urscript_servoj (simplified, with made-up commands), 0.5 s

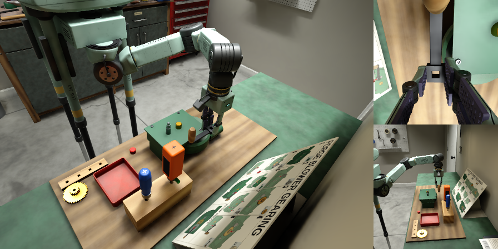R joints -64 108 75 98 72 104 55, 700 112 153, -1 5 -100, -100 4 1, 25. Torso joints 616. Camera 994 -318 623, -51 54 -68, 67 74 8
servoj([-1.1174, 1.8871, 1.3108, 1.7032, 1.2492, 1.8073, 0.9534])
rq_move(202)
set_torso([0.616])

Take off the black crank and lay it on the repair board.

servoj([-1.1336, 1.7719, 1.4576, 1.5362, 1.4060, 1.6960, 1.1556])
rq_move(255)
